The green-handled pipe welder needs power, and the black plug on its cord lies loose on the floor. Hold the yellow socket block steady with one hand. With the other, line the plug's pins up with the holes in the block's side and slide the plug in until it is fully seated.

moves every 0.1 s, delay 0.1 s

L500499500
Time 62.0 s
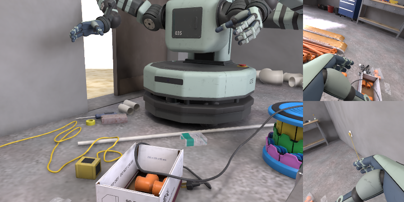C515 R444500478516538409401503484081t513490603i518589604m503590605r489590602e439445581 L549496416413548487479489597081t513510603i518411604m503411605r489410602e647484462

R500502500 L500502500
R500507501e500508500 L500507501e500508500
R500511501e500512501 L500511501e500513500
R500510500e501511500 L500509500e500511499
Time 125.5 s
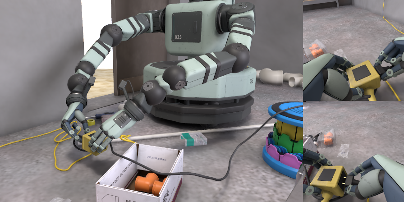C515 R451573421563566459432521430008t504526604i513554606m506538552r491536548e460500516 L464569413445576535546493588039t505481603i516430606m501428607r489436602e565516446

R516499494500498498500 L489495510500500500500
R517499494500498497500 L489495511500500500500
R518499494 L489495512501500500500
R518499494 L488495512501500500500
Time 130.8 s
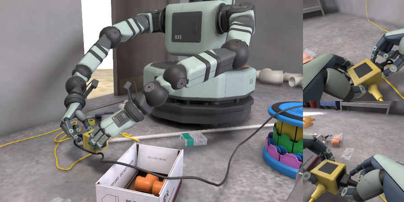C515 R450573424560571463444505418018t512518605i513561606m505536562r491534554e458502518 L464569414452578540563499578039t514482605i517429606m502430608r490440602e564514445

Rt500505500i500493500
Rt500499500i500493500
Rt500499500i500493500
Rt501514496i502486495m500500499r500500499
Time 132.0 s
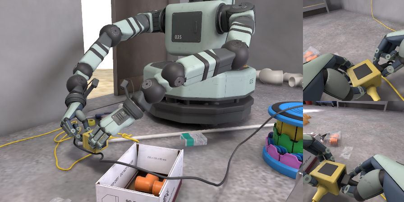C515 R451573423559572463440509420009t509522604i513552605m505537556r492534551e459500517 L464569414452580536557497582039t509482604i517430606m502430608r490440602e564514445

R510498495502501498500t510538481m500500498r500500498 L492495508501497500500
R512498495502501498500 L491495509501497499500t509460482r500501500
R514497494502500498500m500500498r500501498 L490494510501497500500
R515498494502500498500 L489494511501498500500
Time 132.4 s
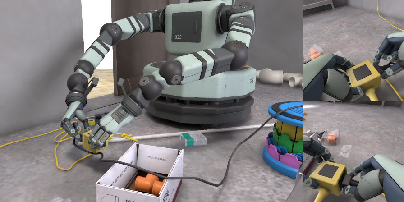C515 R451573422559573464437513423009t508523604i513552605m505537554r492534549e459499516 L463568414452581533551495586039t507482604i517430606m502430608r489439602e564514445

R516499494502501497500t510537482m500501499 L488495512501498500500
R518498493502500497500 L487493513501498501500
R519498492502500497500t511537482i508465478r500501499 L487493513502498501500
R519498492501500497500 L486493514502498501500
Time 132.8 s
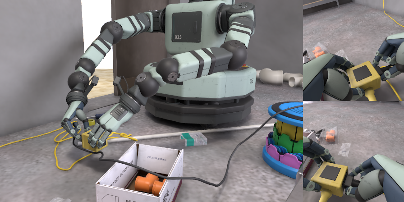C515 R451572421559573466435517426008t503524603i513552605m505538553r491535548e460497515 L463567415452583529544494589039t505482604i517431606m502429608r488438602e563514445

R520498492501500497500 L485493514502498501500
R522498492501499497500 L484493515502499502500
hold
L485494515502503503500
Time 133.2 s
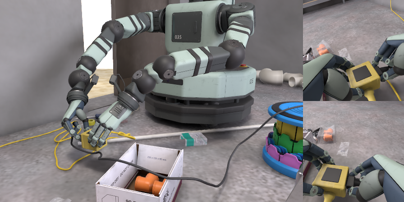C515 R452572421558574466432521429006t499527601i513554605m505538553r491536547e461496514 L462567415452584526538493592039t504482604i517430606m502429608r488438602e561514446

R521500494499497498500t517532485r500501500
hold
hold
R519501495497495498500 L487496513502507505500
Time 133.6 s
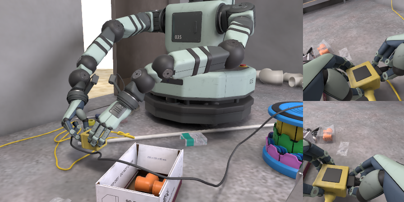C515 R452572421558574466432521430006t498528601i513554605m505538553r491536547e462496513 L462567415453584526537492593039t504482604i516430606m502429608r488438602e561514446

R517501497496494499500 L489497511502509506500
R515501498495494500500 L491498510501510506500
R513500499495494500500 L493498509501510505500
R511501500495494500500 L494499507501509505500
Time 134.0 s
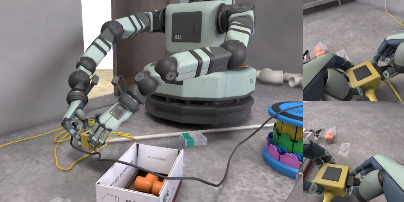C515 R451572421558574465434517426006t500527602i513554605m505538553r491537547e461497514 L462567415452583529544494590039t507482604i516430606m502430608r488439602e562514445

R508501500495494500500 L495499506501509505500
R506501501495495500500 L497499504501509505500
R504500502495495501500 L499499503501509504500
R503500502495495501500 L500500502500508504500
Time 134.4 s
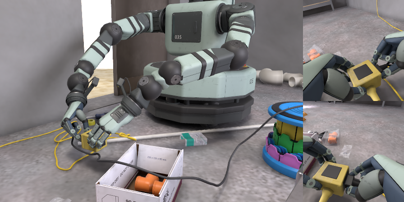C515 R451573422559572464438512422008t503526603i513554605m505538553r491537547e459499516 L463568415452581534553496585040t510482604i517430606m502430607r489440602e563514445

R500500503496496502500 L501500501500508503500t505459482
R498500504496497502500 L503501500500507503500
R496500504496497502500t509535483i508463479 L504500498500506503500
R496500503 L504501498500504502500
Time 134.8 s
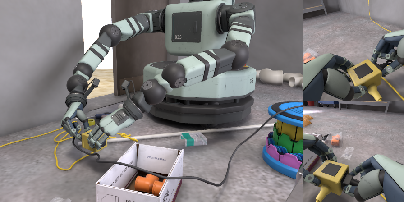C515 R451573423559572463442506418009t508524604i513554605m505538553r491537547e458500517 L464569415452579538561499579039t513482605i517430606m502431607r489441602e564514445

R496499502t506536482 L503499498500502500500
Lt500460481i500519497
L503499499
Rt504533485i507466482
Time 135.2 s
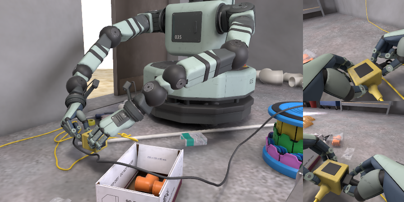C515 R451573423560571463443505418009t508524604i513554606m505538553r491537547e458501518 L464569415452579539563500578039t514482605i517430606m502431607r489441602e564514445

R498499501t501516495i502483494 L504499498
R499499500t501500500i500501500 L505499497t499460481
R499499500
Rt500501499i500502500
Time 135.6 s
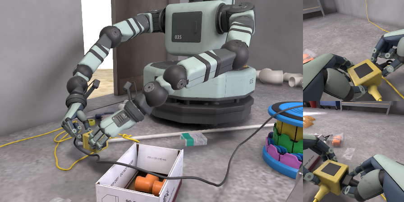C515 R451574423560571463443505418012t508521604i513554606m505538553r491537547e458502518 L464569414452579539563500578039t512482605i517430606m502430607r489441602e564514445

R495493504t499501499 Lt500460482
R492486507t499501499i500502500
R488479512499502500500t500497500i500505500m500500501r500499501
R487476519500504500500t502493501i500508500m500501503r500499504
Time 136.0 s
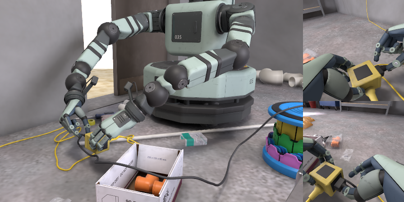C515 R449570425559572463443504418013t508521603i513556606m505538553r491537547e456498518 L465569414452579539563499578039t506482604i518430606m503429608r489441602e564514445

R486473525500506500500t503492501i500508500m500498506r500499504 L500498498500499500500
R485472530500506500500m500498506r500499505 L498499497500496500500
R486474534500506500500t502498500m500499506r500499504 L496500496499492499500t509461483m501529492
R488477535500506500500m500500504r500499504 L496501495498489498500
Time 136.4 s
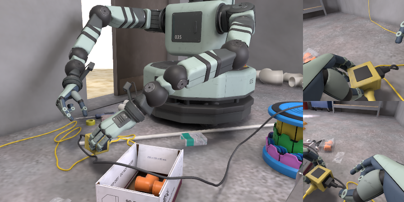C515 R443559436555571457436504423024t511514604i513565606m505536559r492535552e447481525 L464570413451579537560499580039t503482604i518431606m504429608r489440602e564514445

R490481532500506500500t501500500 L496503494498486498500t511461483
R492485528500506500500t501500500 L496506494498485498500e494510508
R495488523500504500500 L497509495498485498500
R496492518500503500500 L497510497498485498500
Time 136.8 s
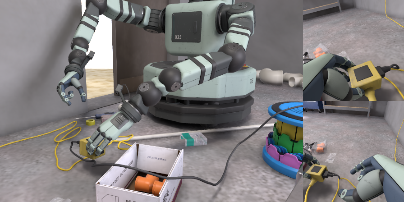C515 R439552449551571452429504430025t512514604i513565606m505536562r492534555e442468536 L462572410447581525542500591039t505482604i519431606m505429608r489440602e562516447

R498495510500502500500 L499509498498486498500t511460482m499529491
L499508500498489498500
L500506500498492499500
L500504500499494500500
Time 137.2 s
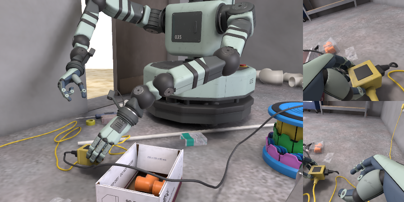C515 R438550452550571451428504431025t512514604i513565606m505536562r492534555e441464540 L461576409446583512525502597039t508482604i518431606m503430608r489440602e559519450

L500501500500496500500
hold
hold
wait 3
L501498500
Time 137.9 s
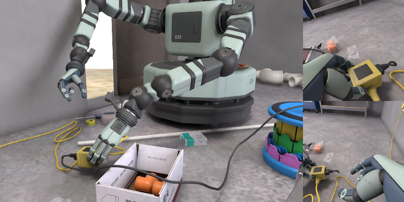C515 R438550452550571451428504431025t512514604i513565606m505536562r492534555e441464540 L461577408446584510520502598039t510483605i518431606m503430608r489440602e558520451

hold
hold
hold
L500500500500499500500
L500502500500498500500
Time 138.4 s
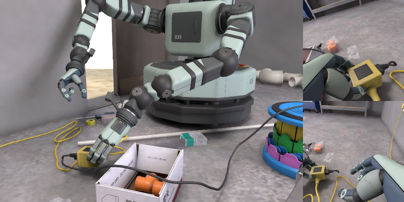C515 R438550452550571451428504431025t512514604i513565606m505536562r492534555e441464540 L461577408446584510520502598039t510483605i518431606m503430608r489440602e558520451

L500504501501498500500
L500504501501498500500
L500503500501497500500
L500503500501497500500
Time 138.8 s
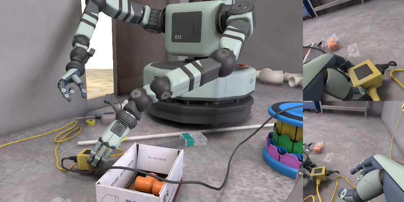C515 R438550452550571451428504431025t512514604i513565606m505536562r492534555e441464540 L461580409446584509517501598039t510483605i518431606m503430608r489440602e557521452

L500503500501497500500
L500504501501498500500
L499503502501498501500
L500504501
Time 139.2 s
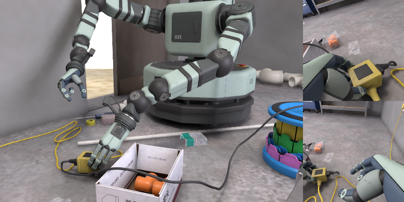C515 R438550452550571451428504431025t512514604i513565606m505536562r492534555e441464540 L461582409446584508514499599039t510483605i518431606m503430608r489440602e555521453

L500504501500499500500
L499504501
L498503502t505459482m501527492
L499503501
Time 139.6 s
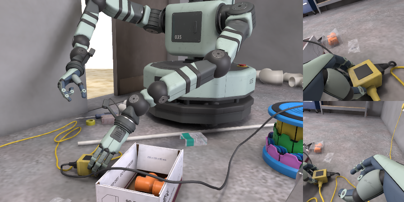C515 R438550452550571451428504431025t512514604i513565606m505536562r492534555e441464540 L460584409446584508512499599039t510483605i518431606m503430608r489440602e554522455

L500503501
L500503501
L500503501t508459481i499519497m501529492r500501500
L500504501
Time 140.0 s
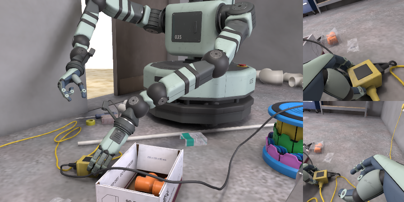C515 R438550452550571451428504431025t512514604i513565606m505536562r492534555e441464540 L460585409446584508512499599039t509482605i518431606m503430608r489440602e553522456

L501498501
L501498501
hold
hold
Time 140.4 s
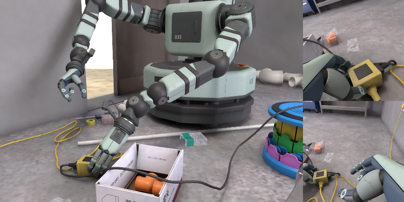C515 R438550452550571451428504431025t512514604i513565606m505536562r492534555e441465540 L460585409446584508513499599039t510483605i517431606m502431608r489441602e553522456

L500499500
hold
Lt506462484i500517497m501521494r500499500
Lt503482496i500507500m501512497r500491501
Lt502507500i500496500m501497497r500486501
Lt502516500i500492500m501492497r500486500
Lt502518499i500491499m501491497r500488499
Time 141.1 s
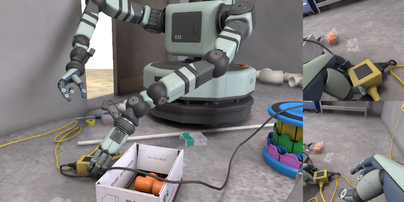C515 R438550452550571451428504431025t512514604i513565606m505536562r492534555e441464540 L460585409446584508513499599042t511484605i517430606m503430607r489434603e553522456

Li500494500
Lt500505500i500498500m500498500
Lt500499500
L501494501i500501500
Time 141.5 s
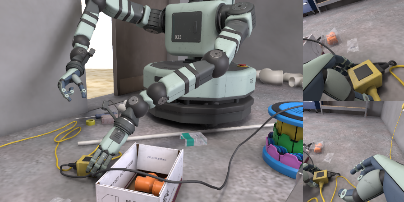C515 R438550452550571451428504431025t512514604i513565606m505536562r492534555e441464540 L460585409446584508512499599067t513501604i517421606m503422605r489422602e553522456

L503484501t500499500
L506473501500500501500
L509466502500499502500
L514461504500497504500
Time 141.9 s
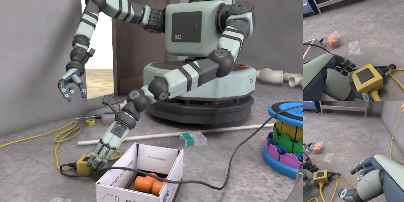C515 R438550452550571451428504431025t512514604i513565606m505536562r492534555e441464540 L461579410445583508512499599065t512499604i517422606m503422605r489422602e557521452

L520458506500496506500e535501486
L525459507501496507500e538503489
L526461508501496508500e536503492
L526465508500496507500
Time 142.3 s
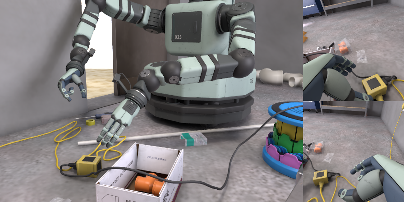C515 R438550452550571451428504431025t512514604i513565606m505536562r492534555e441464540 L469562412439579505507500600065t512500604i517422606m503422605r489422602e572521446

L524472507500496506500
L520477506500496506500
L516484505500497505500
L510489504
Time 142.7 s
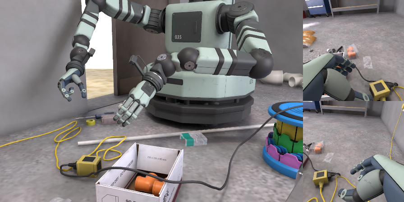C515 R438550452550571451428504431025t512514604i513565606m505536562r492534555e441465540 L479549415431572500501500600065t512500604i517422606m503422605r489422602e584521444

L505496502501499501500
hold
L500499500500500500500
hold
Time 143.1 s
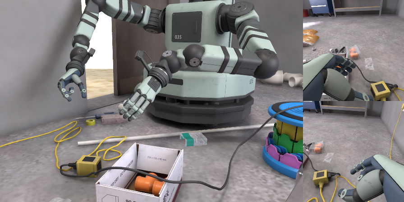C515 R438550452550571451428504431025t512514604i513565606m505536562r492534555e441465540 L482547416429571500499499600065t512500604i517422606m503422605r489422602e587521444

L500499500
hold
hold
hold
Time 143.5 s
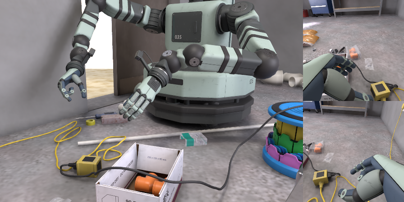C515 R438550452550571451428504431025t512514604i513565606m505536562r492534555e441465540 L482547416429571500499500600065t512500604i517422606m503422605r489422602e587521444

hold
hold
hold
hold
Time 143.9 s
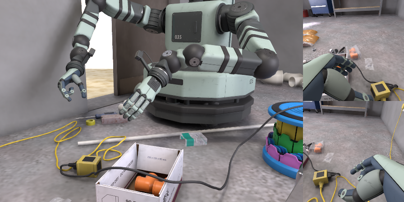C515 R438550452550571451428504431025t512514604i513565606m505536562r492534555e441465540 L482547416429571500499500600065t512500604i517422606m503422605r489422602e587521444

done
